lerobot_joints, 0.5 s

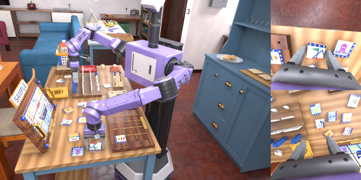R joints 142 70 45 121 -41 -104 109, 422 -300 192, 0 0 -100, 54 84 0, 67. L joints 98 21 60 74 -52 -78 -59, 578 117 18, 0 0 -100, 78 -62 0, 67. Torso joints 717. Base. Camera 979 725 733, -65 -59 -48, -70 71 6
{"right_j1.pos": 141.7, "right_j2.pos": 69.7, "right_j3.pos": 45.2, "right_j4.pos": 120.6, "right_j5.pos": -40.9, "right_j6.pos": -104.2, "right_j7.pos": 108.9, "right_grip.pos": 71, "left_j1.pos": 97.8, "left_j2.pos": 21.0, "left_j3.pos": 59.6, "left_j4.pos": 74.1, "left_j5.pos": -52.1, "left_j6.pos": -78.0, "left_j7.pos": -58.6, "left_grip.pos": 71, "t1.pos": 716.9, "forward.pos": 0.0, "left.pos": 0.0, "turn_left.pos": 0.0}

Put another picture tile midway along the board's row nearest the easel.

{"right_j1.pos": 141.7, "right_j2.pos": 69.7, "right_j3.pos": 45.2, "right_j4.pos": 120.6, "right_j5.pos": -40.9, "right_j6.pos": -104.2, "right_j7.pos": 108.9, "right_grip.pos": 71, "left_j1.pos": 97.8, "left_j2.pos": 21.0, "left_j3.pos": 59.5, "left_j4.pos": 74.2, "left_j5.pos": -52.2, "left_j6.pos": -77.9, "left_j7.pos": -58.6, "left_grip.pos": 16, "t1.pos": 716.9, "forward.pos": -0.1, "left.pos": 0.0, "turn_left.pos": 0.0}
